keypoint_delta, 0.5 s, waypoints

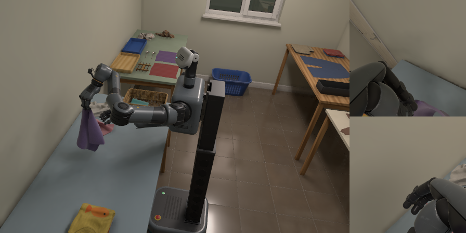R -357 1091 1475, -76 39 -52, -56 0 83, 51, tips 17 13 124, 27 80 125, 6 80 124, -16 80 121. L -420 900 1338, -14 99 8, 49 0 87, 0, tips 12 -40 122, 23 -42 122, 6 -54 127, -13 -47 121. Base. Camera 2098, 5 57 82, 100 -9 0

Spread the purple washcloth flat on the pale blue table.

R436502518539510485534510446t500506500i500497500m500497500r500497500 L499500500503501504498501497t508474488i499511494m500515492r499500500 B500500500
